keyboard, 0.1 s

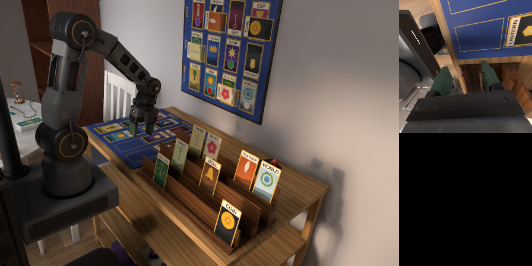R -198 504 1021, -15 98 -12, 74 19 65, 60. Base. Camera 635, 3 44 90, 100 -6 0

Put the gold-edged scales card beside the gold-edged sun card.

> d14 r5 s24 i1 l1
